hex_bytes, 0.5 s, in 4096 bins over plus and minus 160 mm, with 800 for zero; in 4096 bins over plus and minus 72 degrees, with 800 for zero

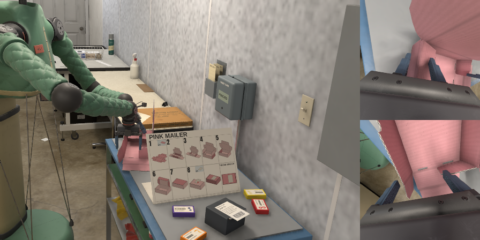R -220 818 1897, 2 100 0, 100 -2 1, 109. L -156 813 2126, 59 78 -24, 2 -31 -95, 45. Base. Camera 893, 2 33 95, 100 -6 0

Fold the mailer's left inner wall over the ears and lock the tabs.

8097FF7FC8007FC80700B8D771B6BC71F76576198F800800800
